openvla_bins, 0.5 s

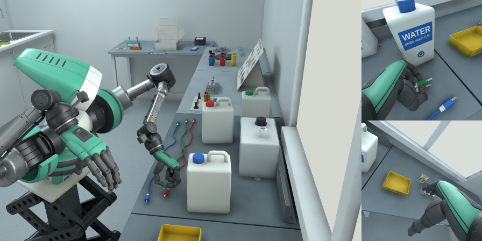R -208 138 846, 2 91 41, 91 15 -39, 96, tips 15 -12 123, 21 106 124, 4 106 125, -13 107 122, -28 104 102. L -52 244 1212, -13 99 -3, -97 -12 21, 2, tips 18 -34 105, 18 -58 107, 6 -44 64, -10 -41 57, -21 -41 52. Base. Camera 1600, -2 -91 -41

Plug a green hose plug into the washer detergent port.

128 128 128 128 128 128 255 128 128 128 128 128 128 128 128 128 128 128 128 128 128 128 128 109 119 128 128 128 0 128 128 128 128 128 128 128 128 128 128 127 128 128 128 128 128 128 128
